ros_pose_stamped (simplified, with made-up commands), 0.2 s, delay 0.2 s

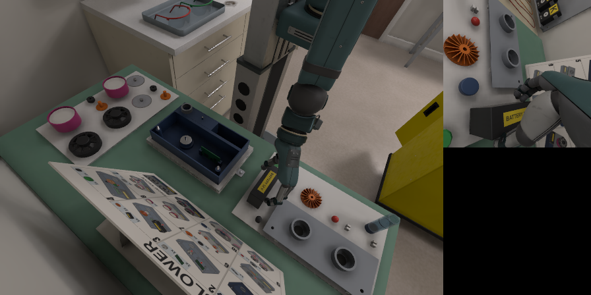R 231 -475 62, -29 -15 -95, 72 -69 -11, 76, tips 15 1 125, 24 92 126, 6 92 125. Base. Camera 277 -763 563, -34 47 -81, 75 66 6
pose: {position: {x: 0.2310, y: -0.4755, z: 0.0619}, orientation: {x: 0.905, y: 0.393, z: -0.165, w: 0.012}}
gripper: {position: 0.0762}
thumb: {thumb_x: 0.0151, thumb_y: 0.0011, thumb_z: 0.1246}
index: {index_x: 0.0236, index_y: 0.0922, index_z: 0.1257}
middle: {middle_x: 0.0064, middle_y: 0.0924, middle_z: 0.1251}
base: {forward: 0.0000, left: 0.0000, turn_left: 0.000}

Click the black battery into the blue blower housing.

pose: {position: {x: 0.2299, y: -0.4777, z: 0.0630}, orientation: {x: 0.943, y: 0.315, z: -0.112, w: -0.004}}
gripper: {position: 0.0758}
thumb: {thumb_x: 0.0151, thumb_y: 0.0012, thumb_z: 0.1236}
index: {index_x: 0.0236, index_y: 0.0924, index_z: 0.1257}
middle: {middle_x: 0.0062, middle_y: 0.0918, middle_z: 0.1252}
